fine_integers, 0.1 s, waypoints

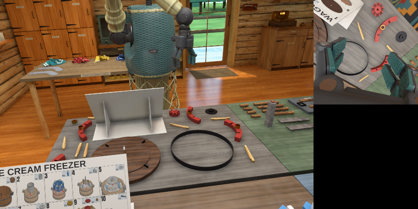R 566 133 381, 0 0 -100, -39 92 0, 86. Base. Camera 1705 -115 696, -90 7 -43, 10 99 -5
56580,13278,38136,6273,-30746,15,8590,0,0,0

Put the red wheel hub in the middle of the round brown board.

53756,12715,32228,10466,-29530,-92,8591,-3,0,6
